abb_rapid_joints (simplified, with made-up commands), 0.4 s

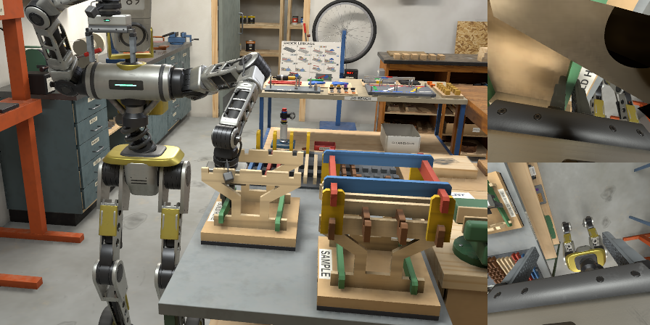R joints 145 1 -101 67 145 -104 67, 338 42 452, 0 0 -100, 0 -100 0, 110. L joints -62 131 32 82 119 -69 13, 444 390 68, -19 1 -98, -3 -100 0, 11. Torso joints 439. Base. Camera 1816 579 661, -94 -10 -32, -11 99 1
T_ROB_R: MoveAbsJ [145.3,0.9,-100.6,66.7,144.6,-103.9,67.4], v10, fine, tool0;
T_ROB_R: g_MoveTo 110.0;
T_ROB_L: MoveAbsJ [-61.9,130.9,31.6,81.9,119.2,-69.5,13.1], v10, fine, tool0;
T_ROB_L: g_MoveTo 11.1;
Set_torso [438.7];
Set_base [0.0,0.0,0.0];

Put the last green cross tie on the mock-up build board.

T_ROB_R: MoveAbsJ [145.3,1.0,-100.6,66.7,144.6,-104.0,67.4], v10, fine, tool0;
T_ROB_L: MoveAbsJ [-61.3,130.9,31.6,82.5,119.3,-69.8,13.6], v10, fine, tool0;
T_ROB_L: g_MoveTo 0.1;
